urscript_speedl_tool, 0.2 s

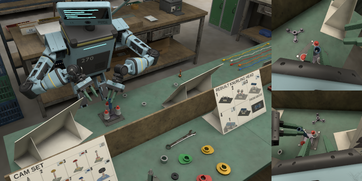R -264 951 1191, 57 71 -42, -59 0 -81, 42. L -162 987 1206, -33 73 -60, -88 -1 48, 20. Base. Camera 1130, 0 60 80, 100 0 0

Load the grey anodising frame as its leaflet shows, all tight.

speedl(in_tool([0.000, 0.000, 0.000, 0.00, 0.00, 0.00]), a=5) # right
rq_move(157) # right
speedl(in_tool([-0.071, 0.001, 0.069, 0.00, 0.00, 0.00]), a=5) # left
rq_move(255) # left
set_base([0.000, 0.000, 0.00])
